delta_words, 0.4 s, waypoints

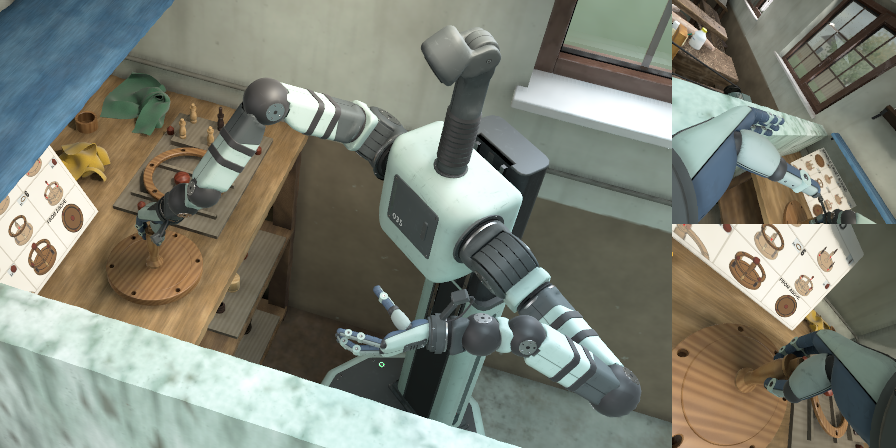R -279 1440 1318, 0 100 0, -79 0 61, 21, tips 12 22 104, 20 56 105, 5 56 105, -8 36 47. L 145 1108 877, -80 -11 59, 60 -25 76, 81, tips 13 10 103, 18 -89 104, 3 -89 105, -11 -90 102. Base. Camera 1553, 7 72 70, 100 -9 0

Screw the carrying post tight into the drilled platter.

R right 1 near 2 cw 30 tipleft 1 close 1t500499500i500501500m500500500r500499501 L away 1 tipaway 0 B500500500
